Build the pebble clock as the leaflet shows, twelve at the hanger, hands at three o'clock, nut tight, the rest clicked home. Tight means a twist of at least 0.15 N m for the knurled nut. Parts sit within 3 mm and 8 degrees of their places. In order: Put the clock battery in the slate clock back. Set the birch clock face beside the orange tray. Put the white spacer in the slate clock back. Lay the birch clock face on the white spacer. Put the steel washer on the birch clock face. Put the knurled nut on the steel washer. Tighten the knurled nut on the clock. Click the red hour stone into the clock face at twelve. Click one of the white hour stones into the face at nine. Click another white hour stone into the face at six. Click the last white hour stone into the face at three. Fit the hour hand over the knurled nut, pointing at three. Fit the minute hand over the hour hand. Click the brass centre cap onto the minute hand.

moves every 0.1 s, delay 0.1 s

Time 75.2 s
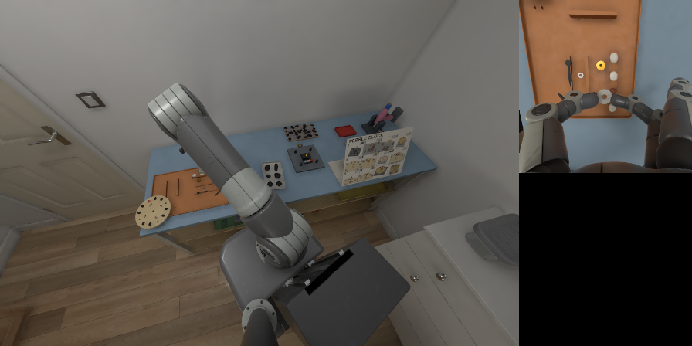C557 R420700399477597496480499598018t500477658i530612667m500518660r470614666e458561336 E466557

R552500513
R552500513
R552500512
R552500512
R551501513e522499514
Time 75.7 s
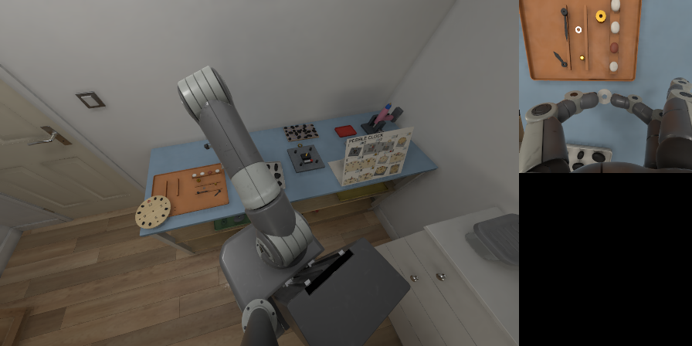C557 R452700406477597496480499598018t500477658i530612667m500518660r470614666e472557345 E466557

R552501513e522501514
R552500512t500502499i500501499m500495497e524501514
R552500512e525501514
R552500513e525503514
R552500513e526505514
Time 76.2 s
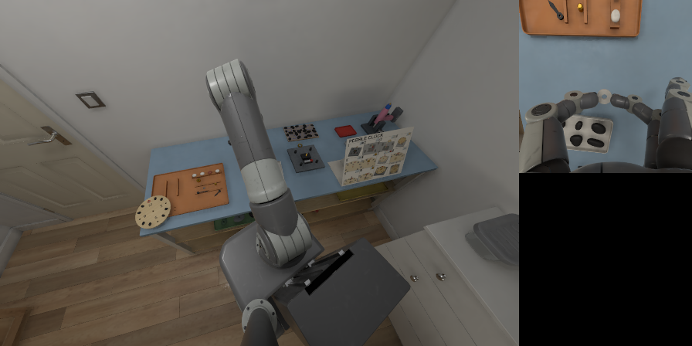C557 R478700413477597496480499598018t500477658i530610669m500518660r470614666e486556353 E466557

R552500512e526505513
R552500512e526506513
R552500513500500500500e527508513
R552500513e527510513
R552500512e527510512
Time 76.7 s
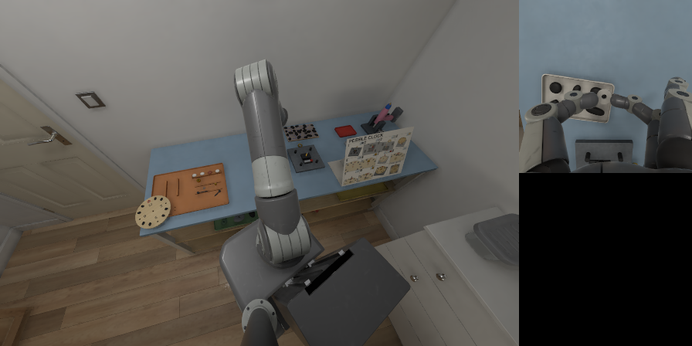C557 R510700421477597496480500598018t500477658i530609669m500518660r470614666e501559361 E466557

R551500512e528511511
R552501512e529514511
R552502513e529516511
R552504513e530518511
R551505512e530519510
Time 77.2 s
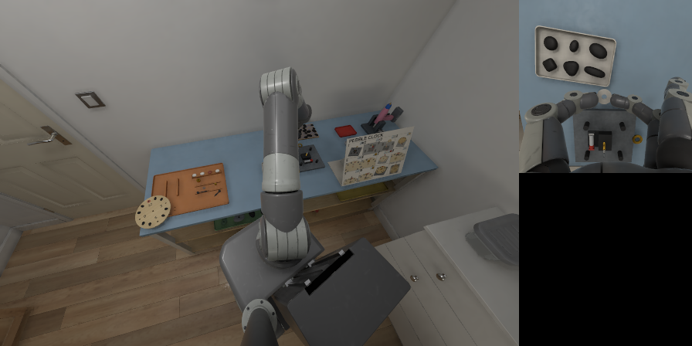C557 R540700428477597495480500598018t500477658i530609669m500518660r470614666e517566367 E466557

R551506512e531523510
R551508512e532525509
R548509512e531527508
R545509511e530527506
R538509509501501500500e526526504
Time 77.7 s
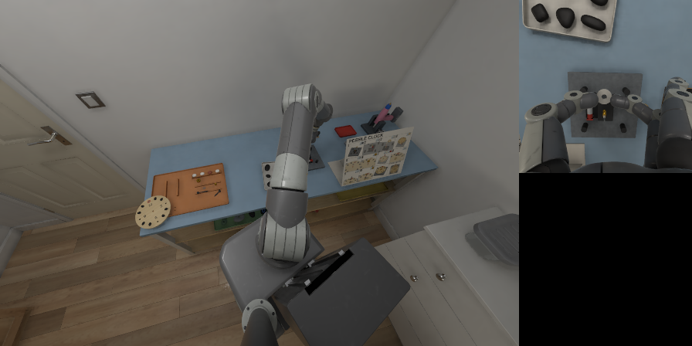C557 R567705435477597495480500598018t500477658i530609669m500518660r470614666e534580372 E466557

R531508507
R522508505
R514508504
R506506502
hold
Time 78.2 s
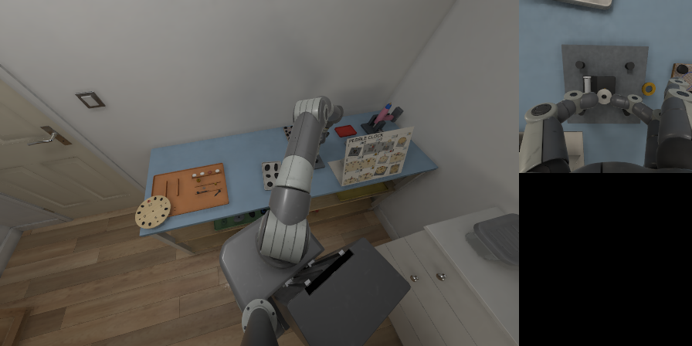C557 R581709438476597496480500598018t500477658i530609669m500518660r470614666e545592374 E466557

hold
hold
R499501500499500500500
R499503500
hold
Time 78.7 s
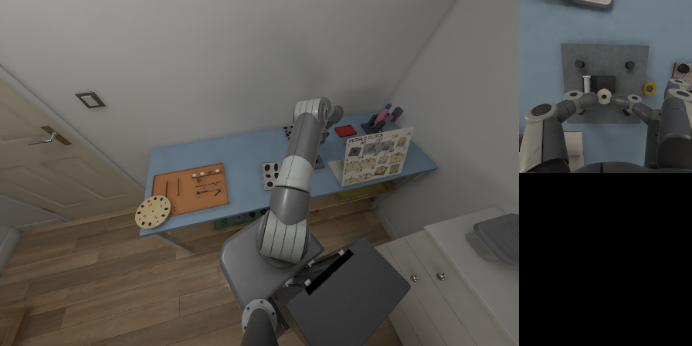C557 R581710438476597495480500598018t500477658i530609669m500518660r470614666e545592374 E466557

R500501500
R500502500
R500505500
R500508500
R500509500500500501500
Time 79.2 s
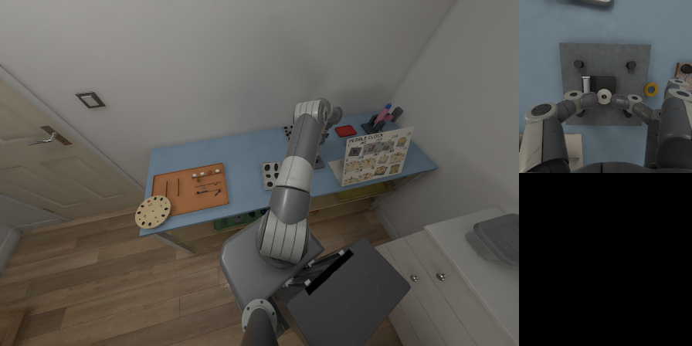C557 R581712438476597495480500598018t500477658i530609669m500518660r470614666e546594374 E466557

R500510500
R500511500
R499510500
R499510500
R500509500
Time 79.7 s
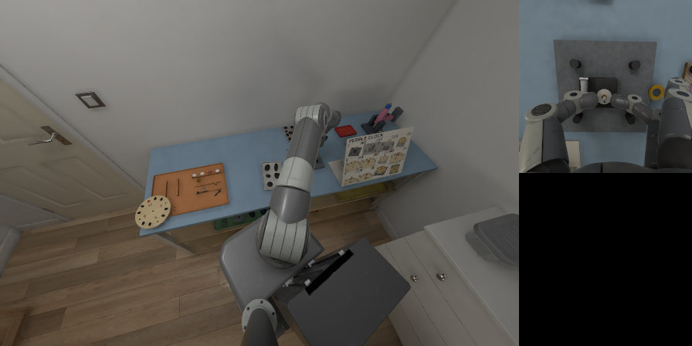C557 R581717438476597495480500598018t500477658i530609669m500518660r470614666e547598374 E466557

R500508500
R500507500
R500506500
hold
hold
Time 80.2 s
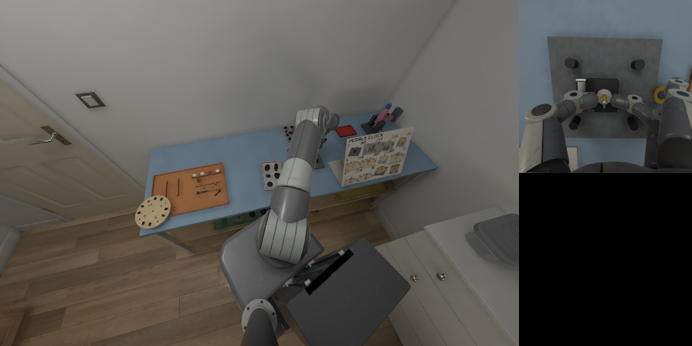C557 R580722438475597495480500598018t500477658i530609669m500518660r470614666e548602375 E466557

Ri500503498m500497499
Rt500501500i500501499m500499500
Rt500499500i500501500m500501500
Rt500497500i500499501m500502500
Rt500496500m500504500
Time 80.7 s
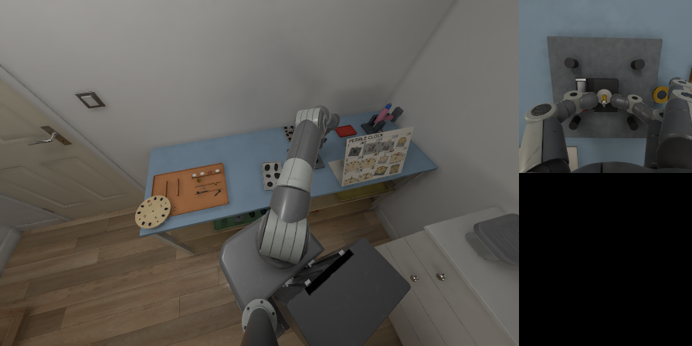C557 R581722438476597495480500598018t500476658i530610669m500518660r470614666e548602375 E466557

Rt500495500m500505500
Rt500493500i500507495m500508500r500505496
Ri500509493r500508494
Rt500497500i500508494r500508493
Rt500501500i500505496r500506495
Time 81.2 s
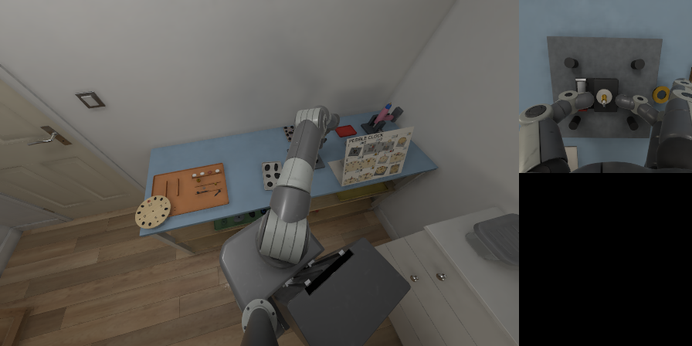C557 R581722438476597495480500598033t500470658i530614666m500526660r470618663e548602375 E466557

Ri500505496r500505496
Ri500505495
R500498500i500505495
R499489499i500505496
R496478498
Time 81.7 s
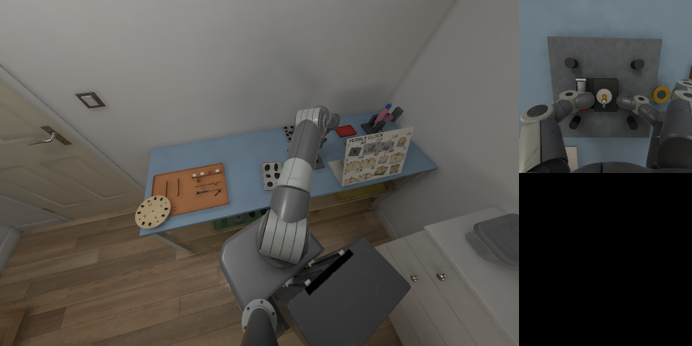C557 R581721438476597495480500598034t500470658i530618662m500527660r470625657e548602375 E466557

R486471492500502499500i500503497
R474470486499504499500i500505496
R462476481499506499500e467456495
R455483478499508499500i500505496e462459493
R452488476499510499500i500504496e463462490
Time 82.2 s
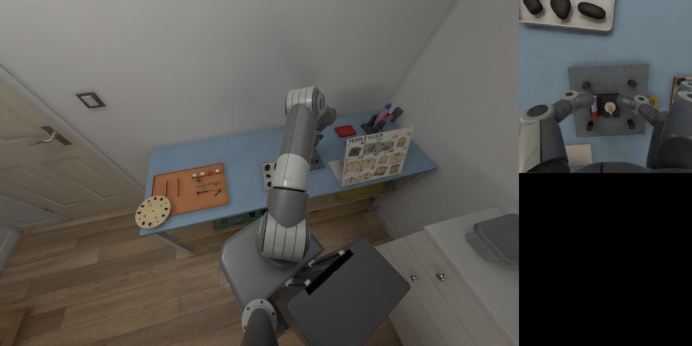C557 R567707432477597497488500599034t500470658i530622659m500528660r470625657e537582373 E466557

R453490475499511499500i500502498e465466488
R453492475499512499500e465470486
R451494476499512499500e465473485
R451496475499513499500e465476484
R452498475499514499500
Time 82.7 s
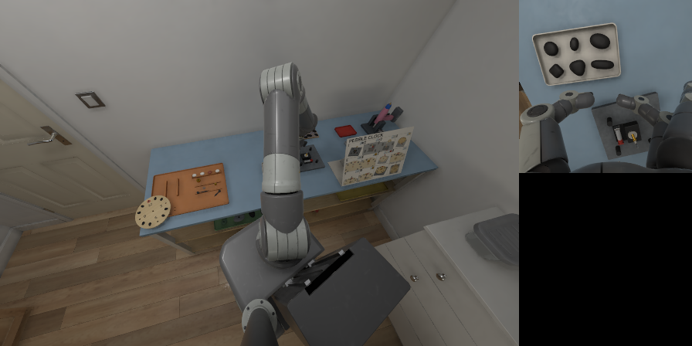C557 R543703419479598502509500600034t500470658i530625657m500528660r470625657e517562365 E466557

R452499475499514499500
R451499476499514498500
R451499476499515498500
R451500475499516498500
R452500475499516499500e462491478
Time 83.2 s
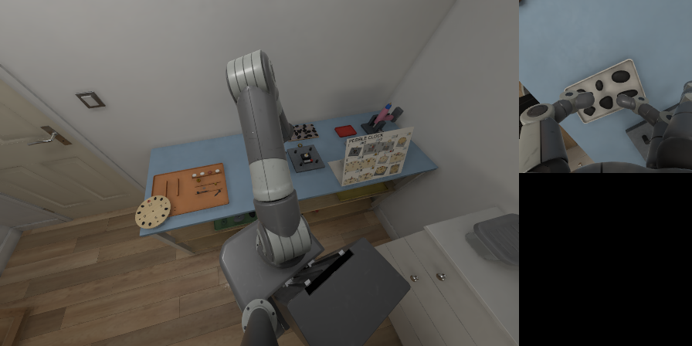C557 R514702404484598507540500592034t500470658i530625657m500528660r470625657e498552354 E466557

R452500476498517499500e461493477
R451500476498517498500
R451500475499517498500
R451500475499517499500
R452499476498517499500
